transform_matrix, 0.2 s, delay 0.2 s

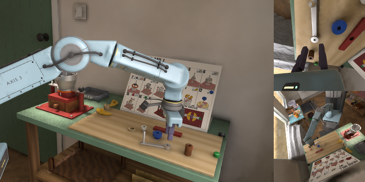R 738 7 68, 0 0 -100, 23 97 0, 32. Base. Camera 410 -625 429, 29 91 -30, 96 -28 7
matrix: -0.974 0.226 -0.003 0.738 0.226 0.974 0.001 0.007 0.003 0.000 -1.000 0.068; gripper: 0.032
base: 0.000 0.000 0.000

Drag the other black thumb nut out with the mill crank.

matrix: -0.974 0.226 -0.002 0.738 0.226 0.974 0.001 0.006 0.002 0.001 -1.000 0.027
